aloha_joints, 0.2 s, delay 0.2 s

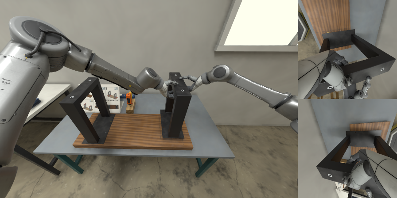R joints 55 70 -45 89 -76 48 -27, 738 -237 1123, 67 74 -1, 0 -1 -100, 32, tips 16 37 132, 25 84 136, 7 85 136, -11 86 131. L joints 112 34 -117 99 8 -5 -69, 669 -193 1121, 43 -90 0, 0 0 100, 32, tips 16 -35 132, 25 -83 136, 6 -83 136, -11 -84 132. Torso joints 720. Base. Head -2 37. Camera 149 -7 1432, 79 -3 -61, -4 -100 0
[1.950, 0.590, -2.042, 1.720, 0.131, -0.084, -1.210, 0.30, 0.016, -0.035, 0.132, 0.025, -0.083, 0.136, 0.006, -0.083, 0.136, -0.011, -0.084, 0.132, 0.955, 1.217, -0.780, 1.553, -1.321, 0.831, -0.466, 0.30, 0.016, 0.037, 0.132, 0.025, 0.084, 0.136, 0.007, 0.085, 0.136, -0.011, 0.086, 0.131, 0.720, 0.000, 0.000, 0.000, -0.036, 0.652]

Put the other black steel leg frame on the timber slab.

[1.964, 0.641, -2.034, 1.870, 0.096, -0.186, -1.178, 0.16, 0.019, -0.067, 0.118, 0.023, -0.053, 0.128, 0.006, -0.064, 0.131, -0.011, -0.076, 0.130, 0.916, 1.285, -0.767, 1.700, -1.341, 0.787, -0.374, 0.16, 0.020, 0.067, 0.118, 0.022, 0.054, 0.128, 0.006, 0.065, 0.131, -0.011, 0.080, 0.131, 0.722, 0.000, 0.000, 0.000, -0.036, 0.652]
